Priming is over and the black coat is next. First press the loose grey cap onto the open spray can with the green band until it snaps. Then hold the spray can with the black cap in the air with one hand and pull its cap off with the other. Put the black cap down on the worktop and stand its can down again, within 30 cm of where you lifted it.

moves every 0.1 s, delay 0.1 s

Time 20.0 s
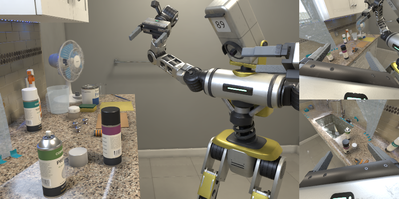C515 R495509499448550431416482551110e511531589 L565517407423507563560542568110e638577389

hold
R499500500
R497501499500499499500
R493502499500497498500
R488503498500496496500e494507498
R483504496499494495500e494508498
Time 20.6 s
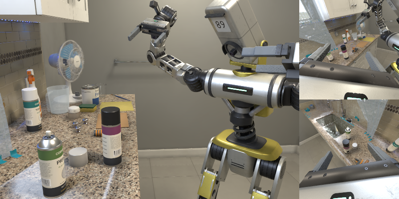C515 R492510499451551429414484548110e509533588 L565517407423507563560542568110e638577389

R478506495499492495500e492512498
R473510494498491494500e488515494
R469514491498490493500e486517492
R465518488498490493500e485516490
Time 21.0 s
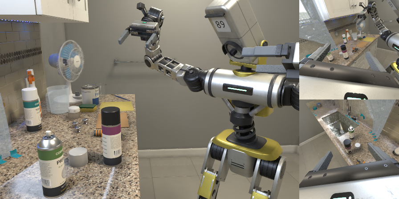C515 R482513496465553423407493537110e504539586 L565517407423507563560542568110e638577389

R462524486497489493500e484519489
R461529484497489493500e483521486
R460535480497489494500e483520484
R460542476497489495500e484521483
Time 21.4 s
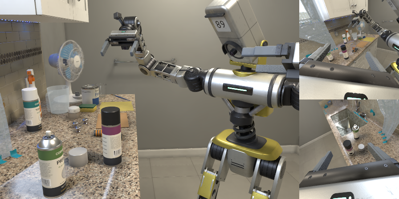C515 R465525490485553416402505521110e497548580 L565517408423507563560542568110e638577389

R462547474497490497500e484520481
R465552473498491498500e484521479
R469556471499492499500e486516478 Le500500499
R474558470500492500500e488513479
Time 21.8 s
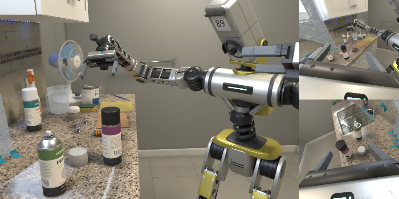C515 R449547478501550413401511505110e490557570 L565517408423507563560542568110e638577389

R478558472501493501500e489512478
R483557475502494502500e490513477
R488555477503494504500e492511479
R491551480503495504500e493507481
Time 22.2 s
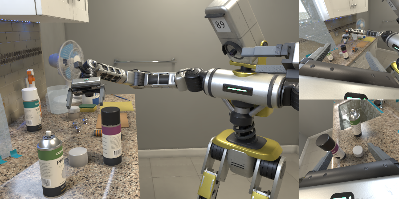C515 R441572466510552415401509494110e485563560 L565517407423507563560542568110e638577389

R493545484503495504500e494506482
R495539487503495505500e495507483
R497532490503497505500e496506487
R498524493503498503500e498503491
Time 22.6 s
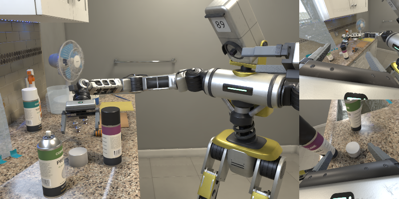C515 R438593458513557419401502486110e483565553 L565517407423507563560542568110e638577389

R498516495502498502500e498501492
R499508497501499502500
hold
R500501501
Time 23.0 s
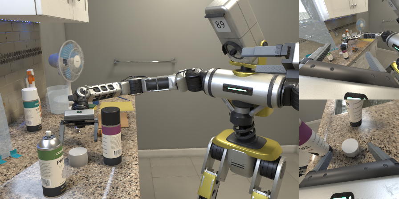C515 R437597457513559420401500484110e483566551 L565517407423507563560542568110e638577389

hold
hold
R501507494500500500492
R502514487500500500481
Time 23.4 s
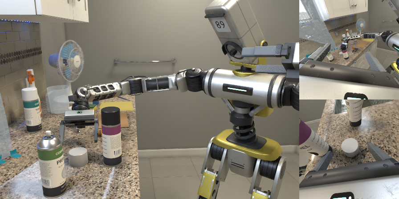C515 R437598457513559420401500484110e483566550 L565517407423507563560542568110e638577389

R503522479
R504525475
R504521477
R503514483
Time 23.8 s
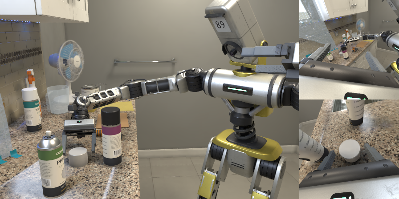C515 R439607448513559420401500484091e482571542 L565517407423507563560542568110e638577389

R501507491500500500500
hold
R500500500
R500500500500500500460
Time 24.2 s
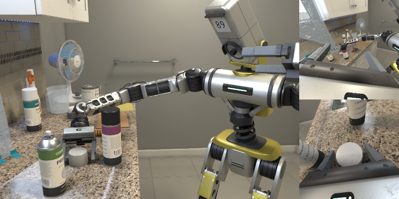C515 R439610444513559420401500484091e482572540 L565517407423507563560542568110e638577389

R500500500500500500460
R500500500500500500460
R500500500500500500490
R500500500500500500490
R500500500500500500490
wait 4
R500491500
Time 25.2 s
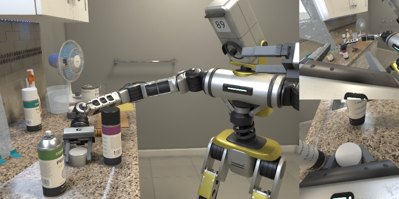C515 R439610444513559420401500484063e482572540 L565517407423507563560542568110e638577389

R500480500
R499468500500503500500
R499458500500505500500
R499453500500508500500
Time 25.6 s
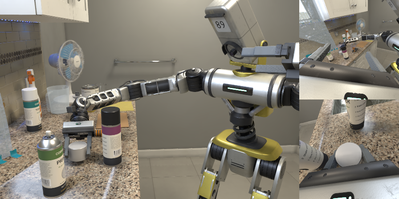C515 R439600444511559420401500487063e481567543 L565517407423507563560542568110e638577389

R498452498500510500500
R498452496500511500500
R499452493500511500500
R499452490500511500500
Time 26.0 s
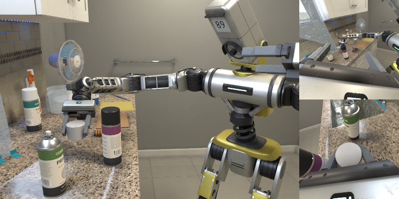C515 R438578443498559419400500502063e481559545 L565517407423507563560542568110e638577389

R499455488500510500500
R500463489500509500500
R500471492499507500500e499485492
R500483496499504500500
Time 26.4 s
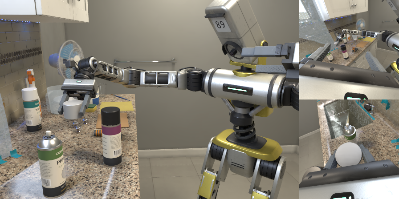C515 R438560438487559420401500516063e480552541 L565517407423507563560542568110e638577389

R500494498
hold
hold
hold
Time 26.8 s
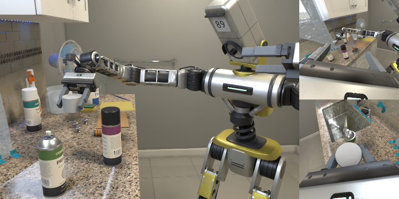C515 R438557438485558420402500518063e480551540 L565517407423507563560542568110e638577389

R498500492
R496500481
R494500468
R492500459
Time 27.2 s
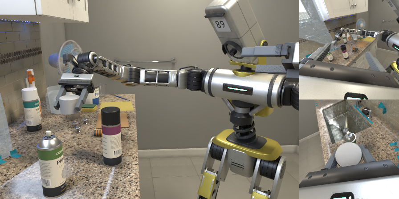C515 R437557430485558420402500518063e480550532 L565517407423507563560542568110e638577389

R490500454
R490501454
R492503459
R492504465
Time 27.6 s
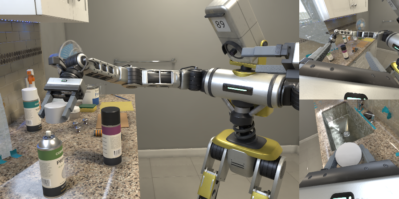C515 R433558411486559420402500518063e484547509 L565517407423507563560542568110e638577389

R494508473
R497518484
R498523493
R498521498
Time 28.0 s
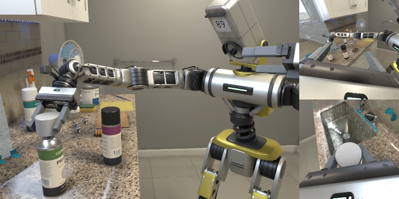C515 R431565403485559420402500518063e488548498 L565517407423507563560542568110e638577389

R499516499
R500513500
R500510501
R500506501
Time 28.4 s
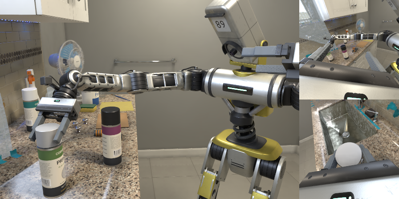C515 R431571402485558420402500518063e487551499 L565517407423507563560542568110e638577389

hold
hold
R499507499
R499511497
R499514496
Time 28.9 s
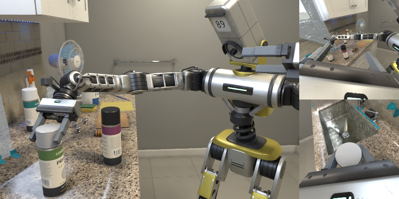C515 R431571402485558420402500518063e488551498 L565517408423507563560542568110e638577389

R499517496
R499517497502500499500
R499516498
R500510500
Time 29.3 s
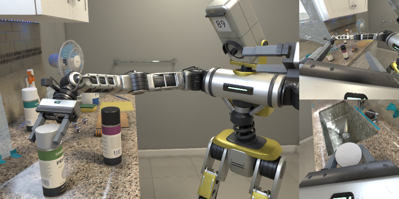C515 R431571402484557419402500519063e488551497 L565517408423507563560542568110e638577389

R500503502
R500497502
R500492501
R501491501
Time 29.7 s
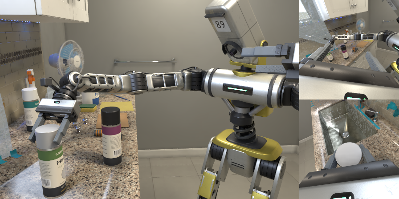C515 R431571402485559421402500519063e488550498 L565517407423507563560542568110e638577389

hold
hold
hold
hold
hold
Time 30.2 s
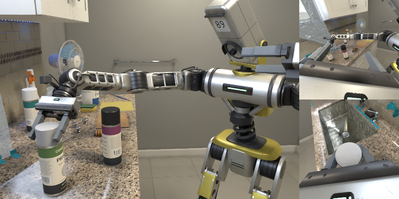C515 R431569402485559421402500519063e488550498 L565517407423507563560542568110e638576389

hold
R500502500
R500506500
R500506500
R500502500500500500528
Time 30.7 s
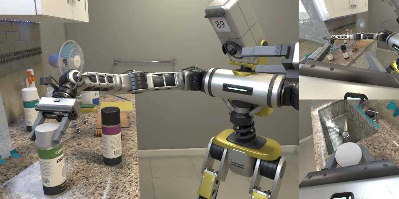C515 R431571402485559421402500519063e488551498 L565517407423507563560542568110e638577389

hold
hold
hold
hold
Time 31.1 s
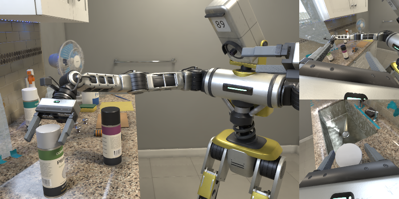C515 R431571402485559421402500519091e488551498 L565517407423507563560542568110e638577389

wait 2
R502495508
R503488517
R504480529499499500500
R506477537498497500503
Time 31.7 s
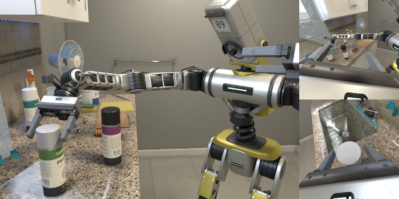C515 R432568407485559421402500518091e483551509 L565517407423507563560542568110e638577389

R501489543497495500500
R495503546497494500500
R491513547497494500500
R490516547497494500503
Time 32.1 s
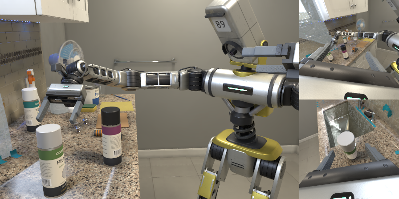C515 R431565426490555417401500512094e480555528 L565517407423507563560542568110e638577389

R490517546497494500500
R491517546496494500500
R500519545496494500500
R510521542496494500500
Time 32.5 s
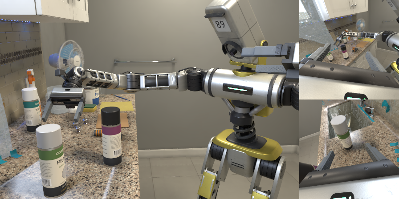C515 R427572447497551414400500503097e481561545 L565517407423507563560542568110e638577389

R524521535497494500500
R535520527497493500503
R543519520497494499500
R547518515497494499500
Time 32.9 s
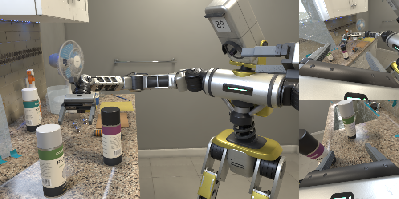C515 R439581461505546411400499494100e487562564 L565517407423507563560542568110e638577389

R548517512497494499500
R546516512497495499500
R539514510497496499500
R530511508498496500500
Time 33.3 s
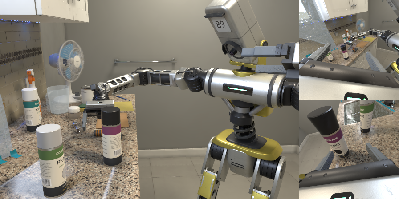C515 R460588467512542410401500487100e494555576 L565517407423507563560542568110e638577389

R517507505499497500500
R507502502
R502501500
hold
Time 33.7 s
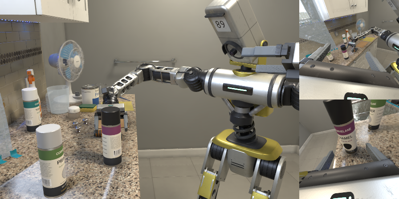C515 R466591469514541410401500484100e495553578 L565517407423507563560542568110e638577389

hold
hold
R501502492
R503505483
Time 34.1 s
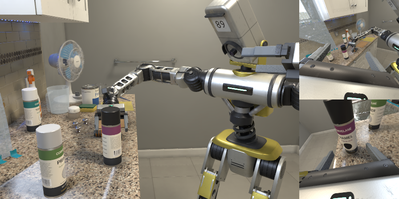C515 R466591468515541410401500484100e495554577 L565517407423507563560542568110e638577389

R504509472
R505511465
R506509465e487518476
R505507470e490514479
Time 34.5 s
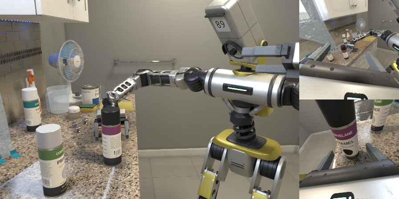C515 R468595455515541410401500484100e490563568 L565517407423507563560542568110e638577389

R504504477e492509482
R504504483e495507487
R501501490
hold
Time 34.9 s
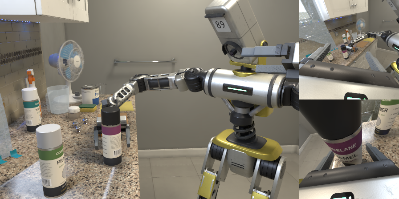C515 R470597446515541410401500484100e487566562 L565517407423507563560542568110e638577389

hold
R500500501500500500460
R500500500500500500460
R500500500500500500460
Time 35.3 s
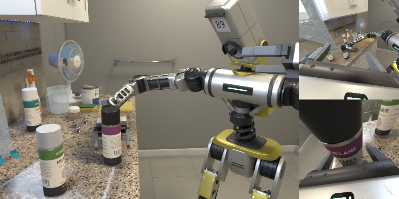C515 R470597446515541410401500484071e487566562 L565517407423507563560542568110e638577389

R501500500500500500490
R501500500500500500490
R501500500500500500490
hold
R500500500
hold
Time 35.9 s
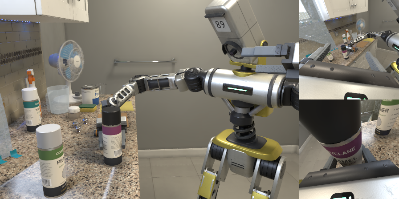C515 R470597446515541410401500484066e487566562 L565517407423507563560542568110e638577389

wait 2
R500491500 L490503504498500498500
R501482500500499500500 L479506509496500497496
R503469499499497500500 L467509514494499495500
R509462497499493500500 L458513517493499492497
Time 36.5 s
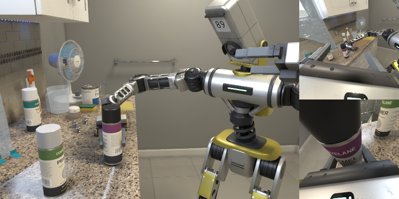C515 R470592446516541410402500483066e487564562 L558519410423512563561542567106e633574388

R522466491500488501500 L453514519493499490500
R534476486500486500500 L451515519493498489500
R535483486499487500500 L452515519494498488500
R527487490499490500500 L453514519495497487495
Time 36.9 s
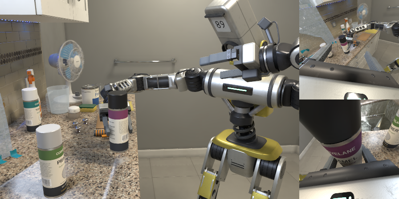C515 R481580441531541414406500466066e484564557 L538525418426531559567539563103e619566389

R515492494500494500500 L452514519496497486500
L452514520498497485497
R501499500 L452514520500497485500
L452514520501497485497
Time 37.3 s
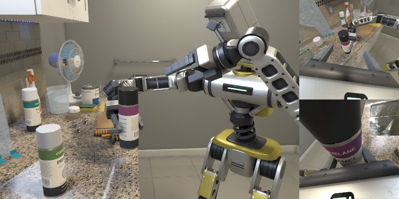C515 R487577439537541417409500459066e484565554 L517531427433549555572527564095e602555394

L453514520502496485500
L454513520504496485500
L461510517504496487500
R500499500 L471508513504497491500
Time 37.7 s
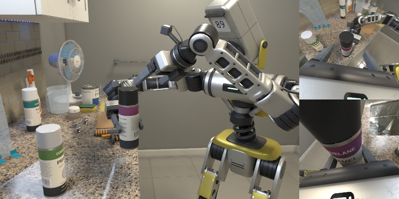C515 R487577439537541417409500459066e484565554 L496537435443561555573507568092e586544408

L483505507503498495500
L493502502
L498500501
L499499500500499500500
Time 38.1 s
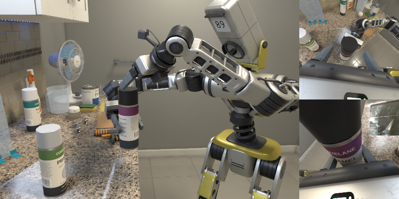C515 R487577439537541417409500459066e484565554 L490539438446563556572500569092e582542413

hold
hold
L496506505
L491514511
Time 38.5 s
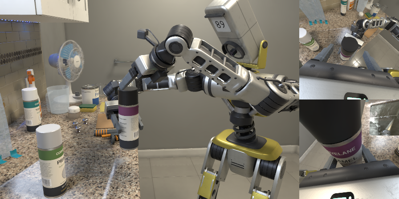C515 R487577439537541417409500459066e484565554 L490539438445563555571500570092e581542413

L485522516
L482525519
L484521517
L488515512
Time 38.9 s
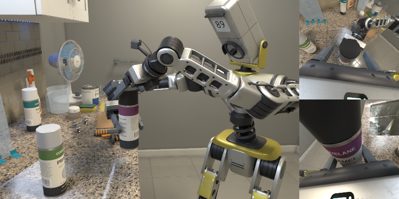C515 R487577439537541417409500459066e484565554 L483549445446563556572500570092e577546417

L494507507
hold
hold
L500500499500500500460
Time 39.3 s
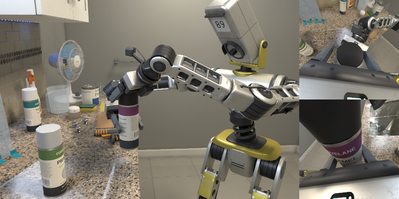C515 R487577439537541417409500459066e484565554 L481552448446563555571500570092e576547419

L500500500500500500460
L501499501500500500460
L501499500500500500490
L500500500500500500490
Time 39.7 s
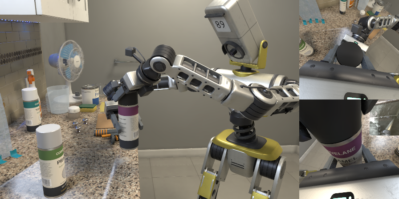C515 R487577439537541417409500459066e484565554 L481552448446563555571500570064e576547419

L500500500500500500490
hold
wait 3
L500494500
L500487500
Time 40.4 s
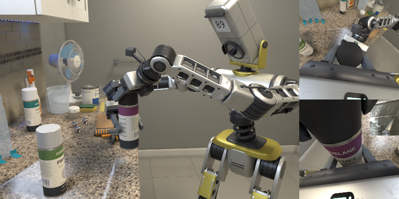C515 R487577439537541417409500459066e484565554 L481551448446563555571500570064e576547419

L500477500
L501473500
L500475500
L500479500
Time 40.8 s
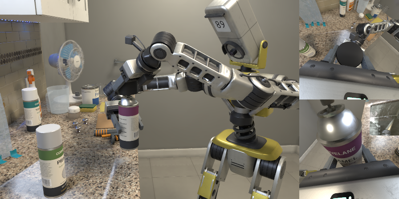C515 R487577439537541417409500459066e484565554 L481541448446563555571500570064e575538423

L500488501
hold
hold
hold
R495501502500501500500
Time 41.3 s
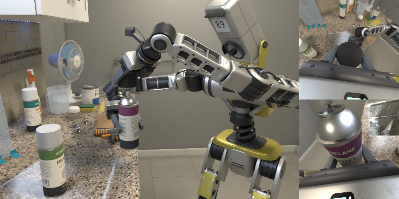C515 R487577439537541417409500459066e484565554 L481538448446563555571500570064e575535425

R491503504500503500500 L502500498
R489504505500504500500 L507501492
R489504505500504500500 L511505485500499500500
R486505506500505500500 L509518477500496500500e512524475
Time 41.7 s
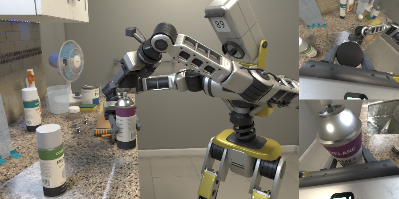C515 R483579441534541415407500463066e484565556 L482538445446563555571500570064e577538420

R482507508500506500500 L504533473500493500500e513533474
R480508509500506500500 L497542474501491500500e511534479
R482508508499506500500 L491545476500490500500e508530487
R486509506500506500500 L488546478500489500500
